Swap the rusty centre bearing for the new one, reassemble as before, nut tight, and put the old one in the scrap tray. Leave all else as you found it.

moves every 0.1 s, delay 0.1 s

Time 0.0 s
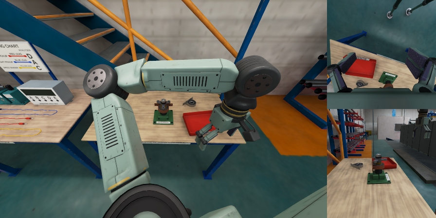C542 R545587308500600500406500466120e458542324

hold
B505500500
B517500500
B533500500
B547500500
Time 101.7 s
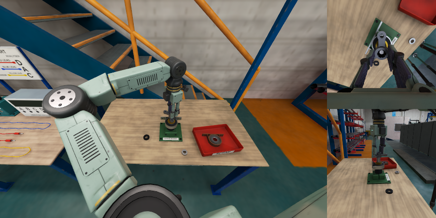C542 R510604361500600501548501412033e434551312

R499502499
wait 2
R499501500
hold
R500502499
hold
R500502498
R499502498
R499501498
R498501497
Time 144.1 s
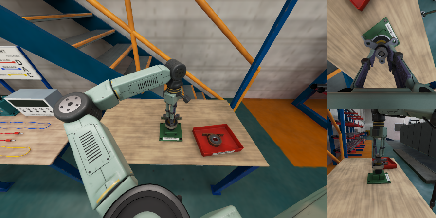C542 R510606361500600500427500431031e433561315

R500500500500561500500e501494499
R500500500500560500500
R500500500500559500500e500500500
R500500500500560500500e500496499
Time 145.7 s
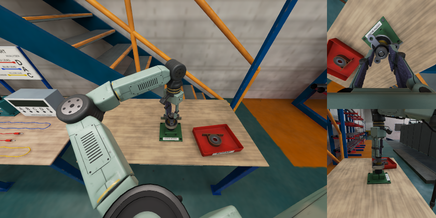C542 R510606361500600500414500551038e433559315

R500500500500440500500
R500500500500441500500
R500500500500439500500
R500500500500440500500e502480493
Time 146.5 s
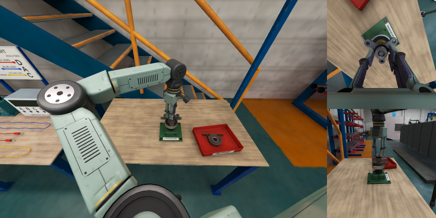C542 R510606361500600500463500407038e434548311

R500500500500440500500e499502500
R500500500500440500500e499504501
R500500500500440500500e500500500
R501500500500440500500e500500500
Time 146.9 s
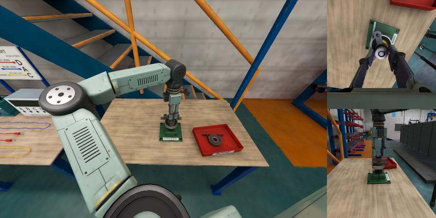C542 R510606361500600500546500411038e434549312

R500500500500441500500e500501500
R500500500500441500500
R500500500500441500500e500499500
R500499500500441501500e500501501
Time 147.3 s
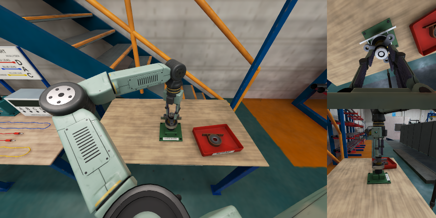C542 R510606361500600500597500476038e434547311

R500500500500440500500e500502501
R500500500500439500500e500500500
R500500500500440500500e501497499
R500500500500441500500e500502501
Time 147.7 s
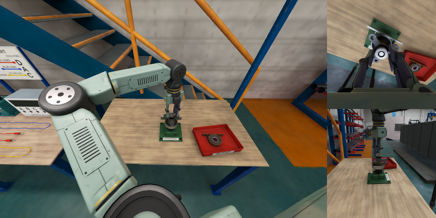C542 R510606361500600500587500550038e434548311

R500500500500440500500
R500500500500441500500e503489497
R499500500500440501500e503490497
R500500500500444500484e500500500
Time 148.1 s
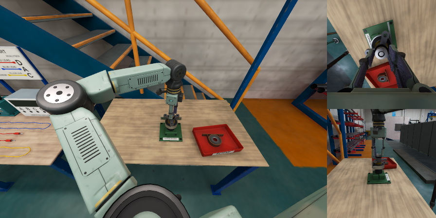C542 R510606361500600500509500600038e435545310

R500500500500464500500
R500500500500488500500
R500500500500520500500
R500500500500546500500
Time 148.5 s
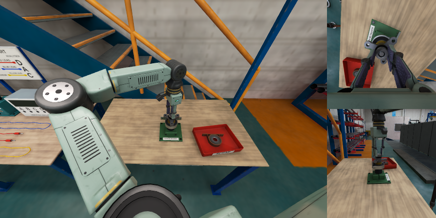C542 R510606361500600500467500595031e435545311

R500500500500558500500e497521507
R500500500500560500500
R500500500499559500500
R500500500499561500500
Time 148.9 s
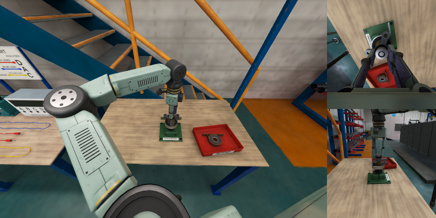C542 R510606361500600501550500587030e434554313

R500500500499559500500
R500500500499559500500
R501500500499561500500
R500500500500559500500e501501501
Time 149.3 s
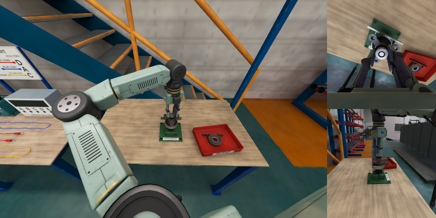C542 R510606361500600500598500520030e433560315

R500500499500560500500
R500500499500561500500e500501500
R500500499499560500500e500497499
R500500499499560500500
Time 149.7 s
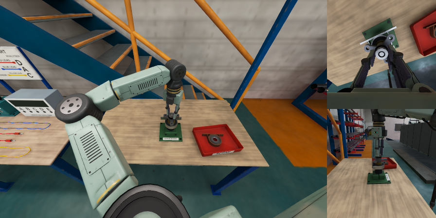C542 R510606361500600500578500438030e433559315

R500500499500560500500e501505502
R500500499500560500500e500497499
R500500499500559500500
R499500499500561500500
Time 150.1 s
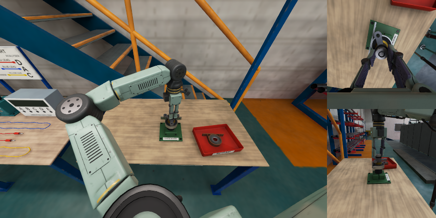C542 R510606361500600500504500400030e433560315

R499500499500560500500e500497499
R499500500500559500500
R499500500500559500500
R499500500500559500500e500496499
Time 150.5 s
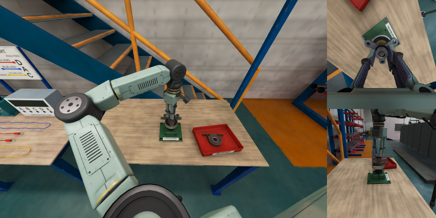C542 R510606361500600500434500425030e433560315

R499500500500561500500
R499500500500560500500e500501500
R499500500500559500500e501495499
R499500500500560500500
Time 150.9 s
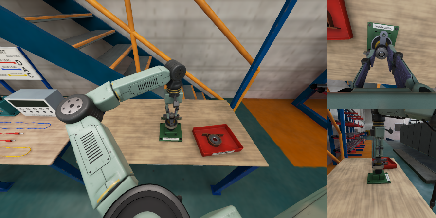C542 R510606361500600500401500511030e433560315

R499500500500560500500e500504501
R500500500500556500500
R500500501500536500500
R500500501500513500500
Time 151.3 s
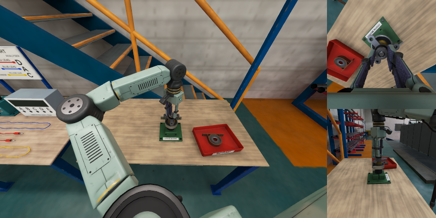C542 R510606361500600500435500576030e434562316

hold
R500500500500500500500
R500500500500500500510
R500500500500499500507
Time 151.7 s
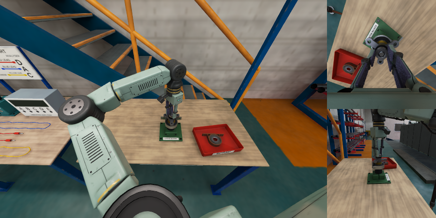C542 R510606361500600500444500583030e434563316

R500500501500495500500
R500500500500476500500
R500500500500455500500
R500500500500444500500
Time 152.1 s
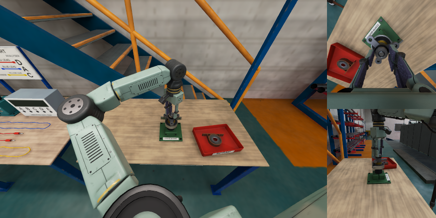C542 R510606361500600500420500560038e434560315

R500500500500442500500
R500500500500442500500
R500500500500442500500
R500499500500441500500
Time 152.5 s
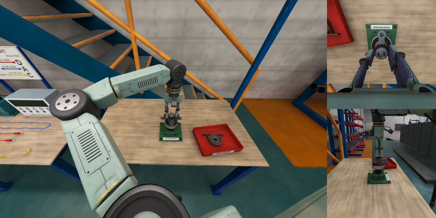C542 R510606361500600500402500482038e434554313

R500500500500441500500
R500500500500441500500
R500500500500442500500e500494498
R500499500500442500500e500497499
